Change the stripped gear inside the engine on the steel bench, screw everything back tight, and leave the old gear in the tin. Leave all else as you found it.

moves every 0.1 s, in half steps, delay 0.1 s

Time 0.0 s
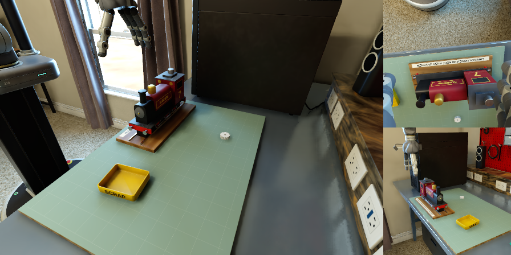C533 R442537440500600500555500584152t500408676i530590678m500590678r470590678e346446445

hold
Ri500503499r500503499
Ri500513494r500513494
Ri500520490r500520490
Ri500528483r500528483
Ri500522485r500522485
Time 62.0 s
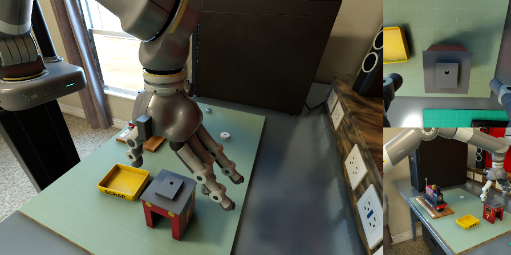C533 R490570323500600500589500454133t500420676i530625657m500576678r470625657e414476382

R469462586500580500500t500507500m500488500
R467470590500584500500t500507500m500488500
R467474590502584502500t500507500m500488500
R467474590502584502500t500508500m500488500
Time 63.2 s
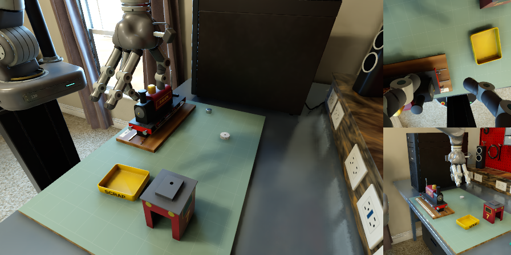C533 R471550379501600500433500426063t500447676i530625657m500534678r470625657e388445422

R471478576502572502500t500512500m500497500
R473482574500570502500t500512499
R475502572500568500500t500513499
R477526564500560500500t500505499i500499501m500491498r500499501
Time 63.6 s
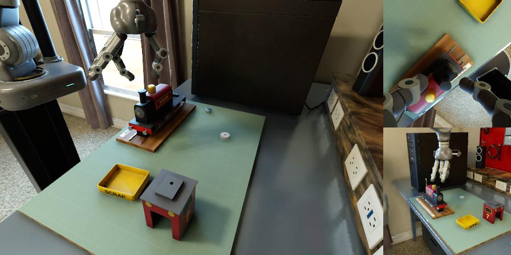C533 R464545397500600500404500473045t500460676i530625657m500529678r470625657e377441427

R486536538502536502500t500502500i500499500m500499500r500499500
R498532512502512502500t500503499m500496499
R502520500t500512497i500497502m500487495r500497503
R498508500500500500500t500501500i500503497m500501500r500503497
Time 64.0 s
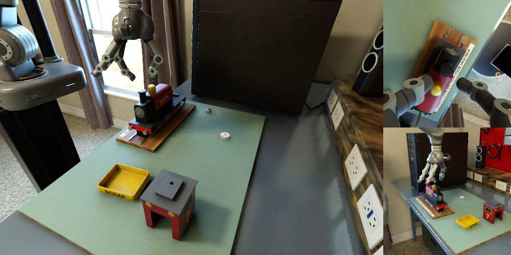C533 R461552406500600500400500503035t500466676i530621660m500525677r470621660e375440428

R498500500t500501501i500505496m500506502
Ri500505496
Ri500505496
R500500498i500504496
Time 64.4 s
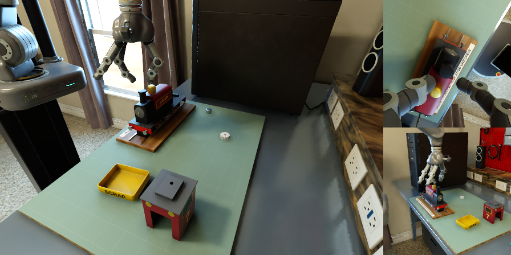C533 R461552406500600500400500503033t500470676i530621660m500526678r470624658e375441428

Rm500501500
R500500498i500503497
Ri500504496
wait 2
R500516500
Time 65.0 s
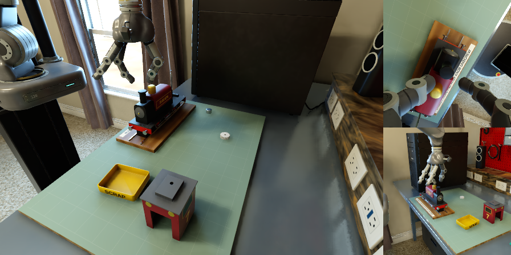C533 R461552406500600500400500503035t500470676i530622660m500528678r470624657e375441428

R500532500
R500536500
R500530500
R498524500
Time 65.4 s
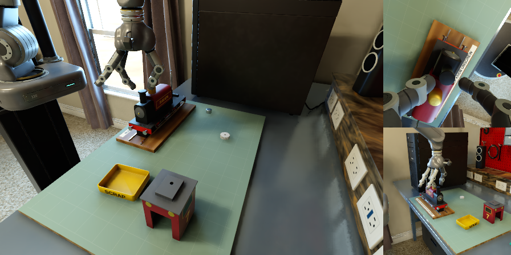C533 R461559406500600500400500503035t500470676i530622660m500528678r470624657e378441429

R500520500
hold
R500502500
hold
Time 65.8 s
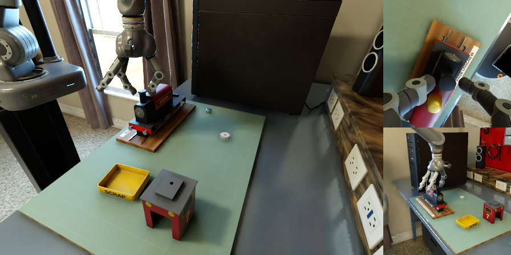C533 R461562406500600500400500503035t500470676i530622660m500528678r470624657e380442429

hold
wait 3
R500500502
hold
hold
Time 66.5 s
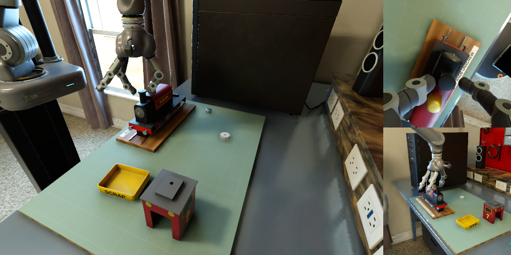C533 R461562406500600500400500503035t500470676i530622660m500528678r470624657e380442429

hold
R500500500500498500500t500505500i500503497m500495500
R500500500500496500500
R500502500500494500500t500505500m500495500
R500502498500492500500t500502500m500499500
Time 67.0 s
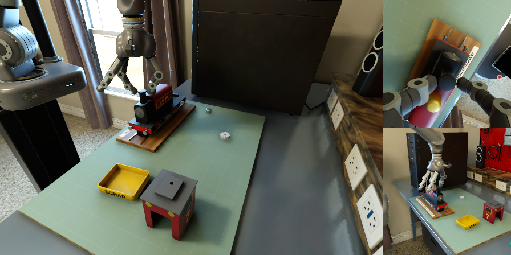C533 R461562406500600500400500500027t500473676i530621660m500524678r470624657e380442429

R500500498500482500500t500506498i500503498m500490497r500498502
R500500500500466500500t500513496i500499501m500479492r500494505
R500500500500438500500t500520492i500495504m500469486r500493506
R500498500500414500500t500517493i500492506m500473488r500492506
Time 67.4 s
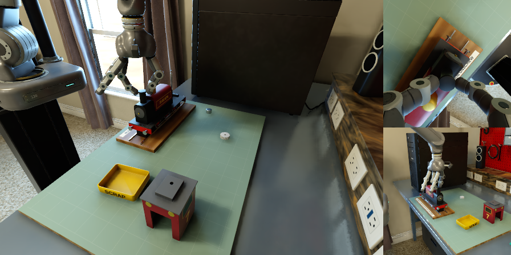C533 R461563406500600500402500479022t500476675i530621660m500521678r470621660e380442429

R500498500500404500500t500517494i500492506m500474489r500492506
R500498500500402500500t500515494i500492506m500476490r500492506
R500498500502402500500t500514495i500492505m500477491r500492505
R500498500502402500500i500492505m500478491r500492505
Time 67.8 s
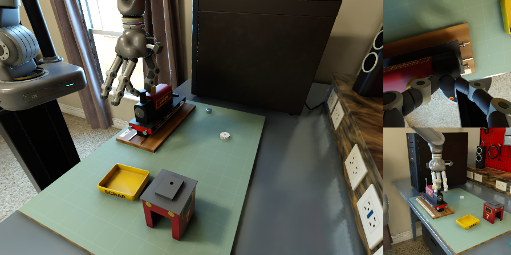C533 R461563406500600500450500413021t500477675i530610669m500521677r470611668e380442427

R500498500500402500500i500494504r500492505
R500498500500402500500t500513496i500493504m500479492r500492505
R500498500500402500500r500492505
R500498500500402500500i500497501m500480492r500493503
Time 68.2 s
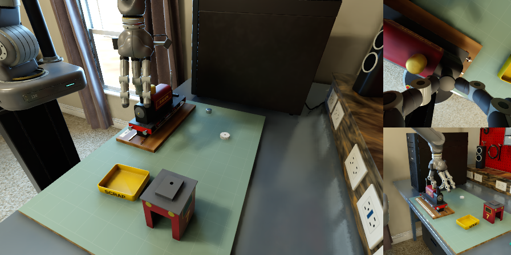C533 R461562406500600500514500401021t500476675i530603673m500521678r470602673e380442426

R500500500500402500500t500512496i500498501
R502500500502402500500i500497501m500481493r500497501
R502498500502402500500t500511496i500496502m500482493r500498501
R500498500500402500500m500483494
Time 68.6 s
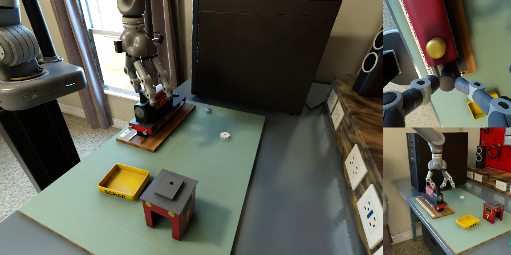C533 R461562406500600500579500438021t500476676i530599675m500521678r470596675e379442424

R500500500500402500500i500497501
R500500500500402500500
R500498500500402500500
R500498500500402500500t500510496i500499500
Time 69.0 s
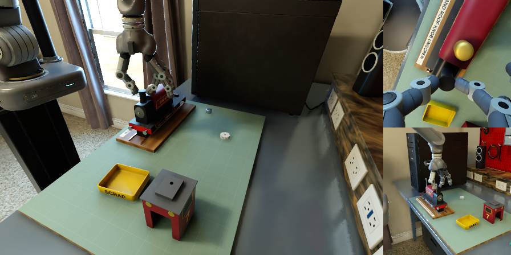C533 R461562406500600500600500509021t500476676i530595676m500521678r470595676e379442423

R500500500500402500500
R500500502500402500500
R500498500500402500500
R500498500500402500500
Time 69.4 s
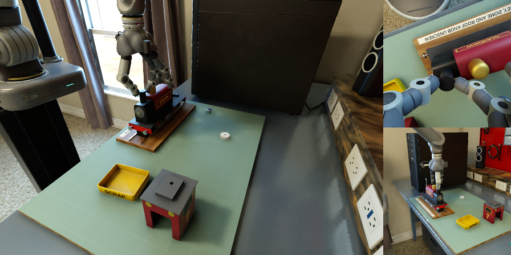C533 R461562406500600500565500576021t500476675i530594676m500521678r470595676e378442422

R500500500500404500500t500512496
R500500500500404500500
R500498500500402500500
R500498500500402500500
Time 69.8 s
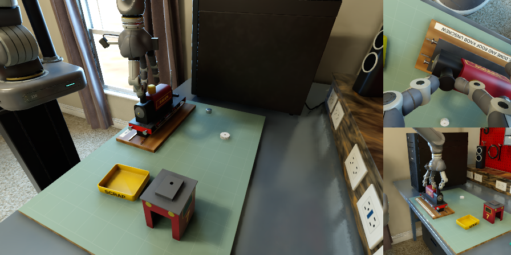C533 R461562406500600500496500600021t500476675i530594676m500521678r470595676e378442421

R500498500500402500500
R500498500500420500500
R500500500500460500500
hold
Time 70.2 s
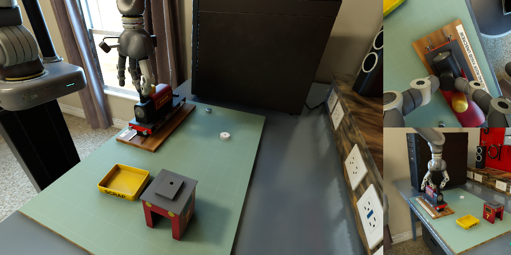C533 R461562406500600500437500578021t500476675i530594676m500521678r470595676e378442420

hold
R500498500500504500500t500509497m500487495
R500498500500508500500t500503499m500495498
R500498500500520500500t500499500m500501500
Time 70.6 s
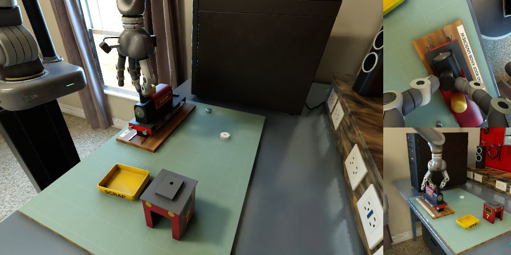C533 R461562406500600500437500578022t500476675i530594676m500521678r470595676e378442419

R500498500500538500500t500498500m500502500
R500498500498566500500t500497500m500503500
R500496500498588500500t500496500m500503500
R500496502500596500500t500496500i500513493m500505500r500513493
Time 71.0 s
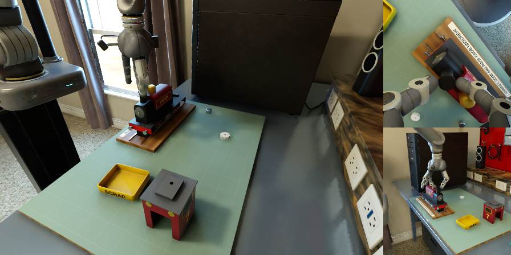C533 R461562406500600500472500596027t500474676i530594676m500524678r470595676e378442420

R500494500500598500500i500520489m500504500r500517491
R500496498500598500500r500517490
R500498500500598500500i500514491r500516489
R500500500500598500500i500512491r500514490
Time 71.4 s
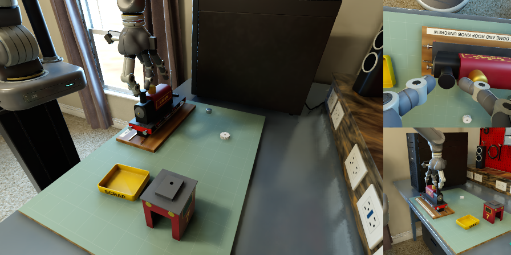C533 R461561406500600500546500589035t500470676i530613666m500528678r470612667e378442421

R500500500500598500500i500510492r500510492
R500500498500598500500r500505495
R500500500500598500500i500503497r500502498
R500500500500598500500r500505496
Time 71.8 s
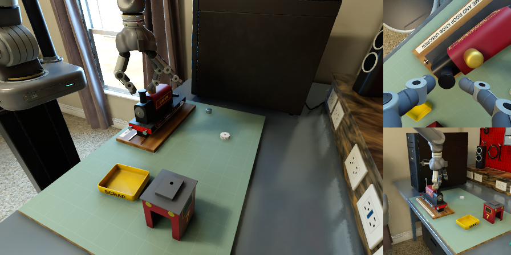C533 R461561406500600500595500532035t500470676i530623658m500528678r470620661e378442422

R500500500500596500500i500501499r500505496
R500500498500596498500
R500500500500598498500
R498498500500598500500
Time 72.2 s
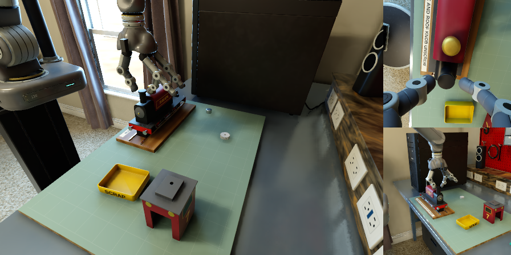C533 R462561406500600500591500459035t500470676i530624657m500528678r470624658e378442423

R498498500500598500500
R500500500500598500500
R500500500500598500500
R500500500500596500500
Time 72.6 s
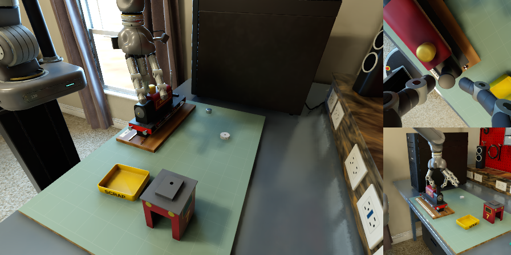C533 R461561406500600500537500407035t500470676i530625657m500528678r470623658e378441424

R500500500500596500500
R498500500500598500500
R500500500500598500500e502500512
R500500500500598500500
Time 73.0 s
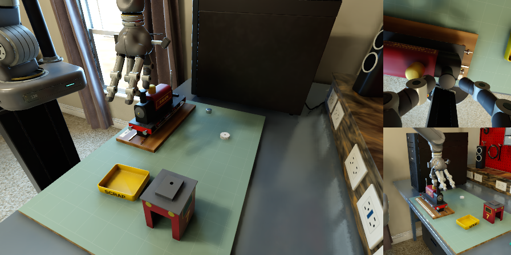C533 R461561406500600500463500407035t500470676i530625657m500528678r470623658e378441425

R500502502500596500500
R498506500500598500500
R498506500500598500500
R500504500500598500500
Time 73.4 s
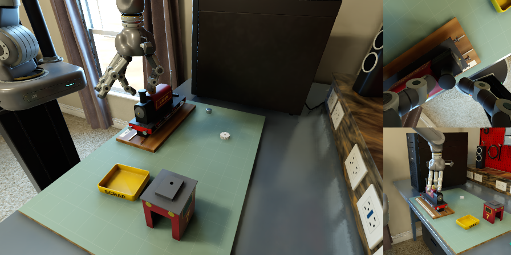C533 R461562406500600500409500459035t500470676i530625657m500528678r470623658e379442427

R500502500500578500500
R500502500500538500500
hold
hold
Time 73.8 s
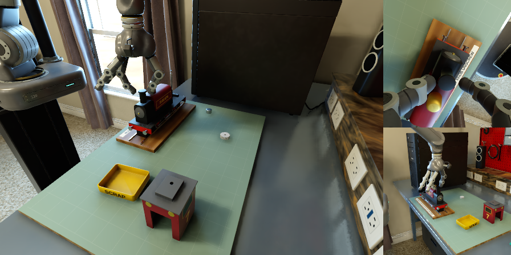C533 R461562406500600500400500503035t500470676i530625657m500528678r470623658e379442428

R500500500500496500500t500503500m500497500
R500500500500494500500t500504500m500495500
Rt500504500m500495500
R500500500498492500500t500504500m500495500
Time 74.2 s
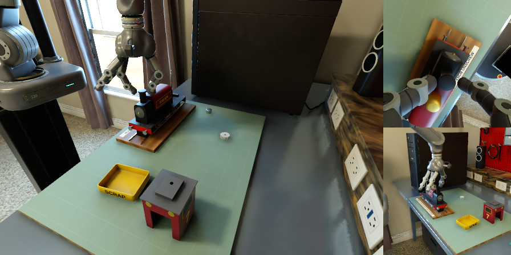C533 R461562406500600500400500501029t500473676i530625657m500525678r470623658e380442428

R500500500500480500500t500501500m500499500
R500500500500466500500t500507498i500497503m500488496r500499500
R500500498500438500500t500516494i500495505m500475489r500496503
R500500500500414500500t500522491i500493506m500466484r500493506
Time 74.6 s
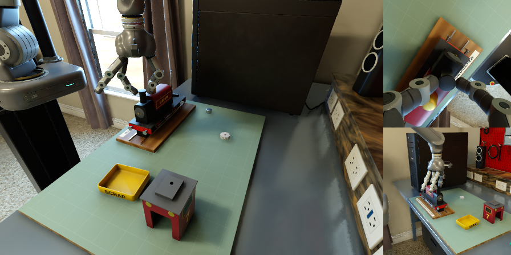C533 R461562406500600500402500479023t500475675i530623658m500522678r470621660e380442428

R500500500500404500500t500520492i500492506m500470486r500493505
R500498500500402500500i500492506m500471487r500495504
R500498500500402500500t500518493i500492506m500472488r500495504
R500500498500402500500i500492505r500493504
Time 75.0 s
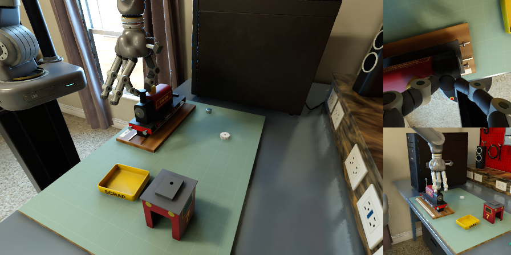C533 R461562406500600500442500419021t500477675i530614665m500521677r470612667e379442426

R500498500500402500500i500492505m500473488r500496502
R500498500500402500500t500517494i500492505m500473489r500497502
R500500500500402500500i500492505m500474489r500494503
R500498500500402500500i500492505
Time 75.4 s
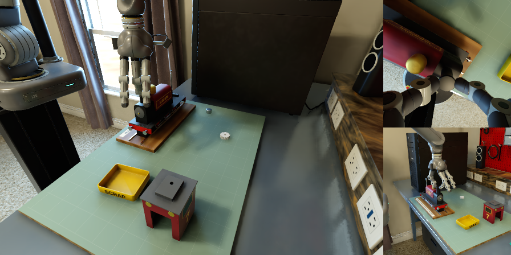C533 R461562406500600500514500401021t500477675i530605671m500521677r470607670e379442425

R500498500500404500500t500516494i500494503m500475489r500496502
R500500500500402500500m500475490r500495502
R500500500500402502500
R500500500500402502500t500515494i500498501m500476490r500495502
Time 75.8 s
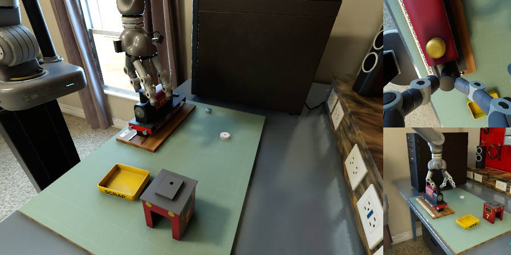C533 R461562406500600500578499438021t500477675i530598675m500521677r470600674e379442424

R500500500500402500500t500515495i500498501r500496502
R500498500502402500500m500477491
R500500500500402500500
R500500500500402500500
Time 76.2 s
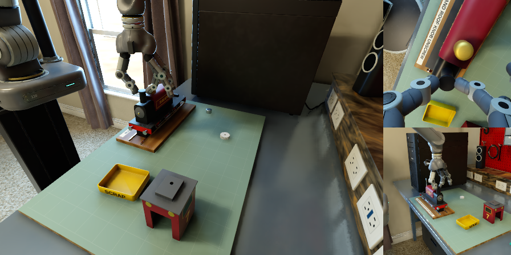C533 R461562406500600500600500509021t500476675i530596676m500521677r470595676e379442423

R500498500500402500500
R500500500500404502500t500513495i500499500m500478491
R500500502500402500500m500480492
R500500500500402500500i500499500
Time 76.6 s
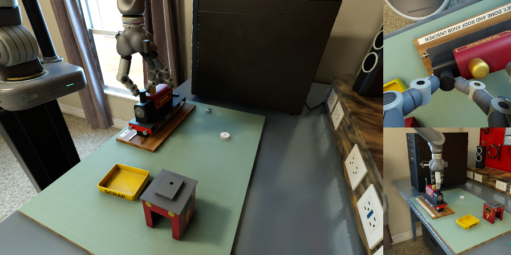C533 R461562406500600500566500575021t500476675i530595676m500521677r470595676e378442421

R500500500500402500500t500513495
R500500500500402500500
R498500500500402500500
R500500500500402500500
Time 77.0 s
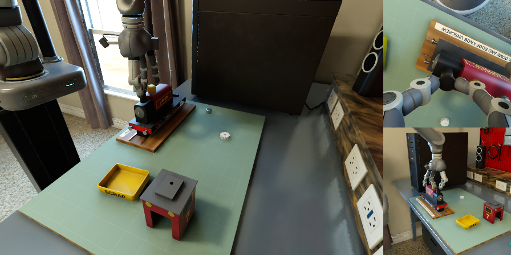C533 R461562406500600500487500599021t500476675i530594676m500521677r470595676e378442420

R500500500500402500500
R498500500500422500500
R500500500500462500500
hold
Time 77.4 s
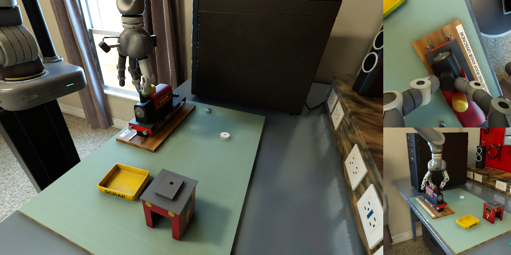C533 R461562406500600500437500578021t500476675i530594676m500521677r470595676e378442419

hold
Rt500511496m500483494
R500498500498506500500t500504499m500494498
R500498500498522500500t500499500m500501500
R500498500500540500500t500498500m500502500
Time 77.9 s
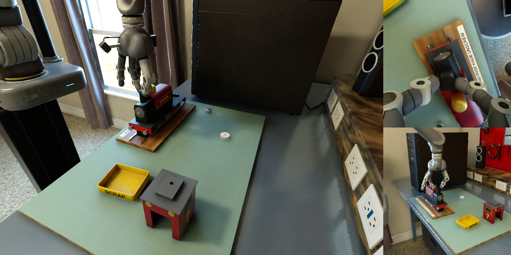C533 R461562406500600500440500580023t500476675i530594676m500522678r470595676e378442419

R500496500500564500500t500497500m500503500
R500496500500586500500t500496500m500503500
R500496500500596500500m500503500
R500494500500598500500i500515492m500503500r500515492
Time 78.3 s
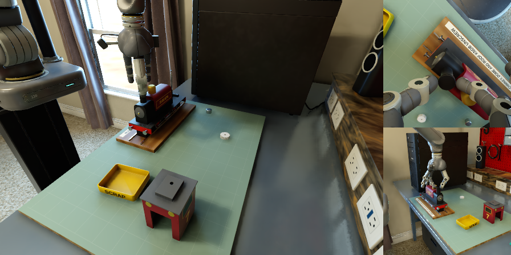C533 R461561406500600500481500598028t500473676i530594676m500525678r470595676e378442420

R500494500500600500500t500498500i500517491r500517491
R500498500500598500500i500517490r500517490
R500500500500598500500i500516489m500501500r500515489
R500500500500598500500i500514490r500513490
